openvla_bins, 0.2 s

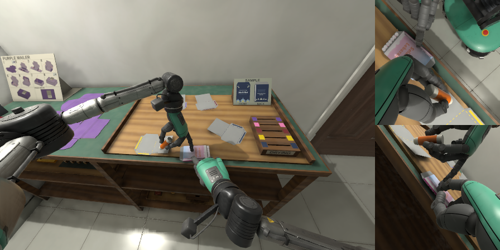R 57 169 463, 5 40 91, -38 -84 39, 0, tips 33 78 95, 29 111 121, 5 40 64, -10 38 59, -22 37 55. L -80 68 498, -57 63 53, -78 -62 -11, 12, tips 15 -31 124, 21 -59 127, 4 -58 126, -20 -144 98, -20 -37 55. Base. Head 18 29. Camera 1204, -7 -74 -67

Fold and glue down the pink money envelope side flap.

128 127 131 128 128 128 0 128 128 128 128 128 128 128 128 128 128 128 128 128 128 128 128 128 128 128 128 128 0 128 128 128 128 128 128 128 128 128 128 128 128 128 128 128 128 128 128 128 128
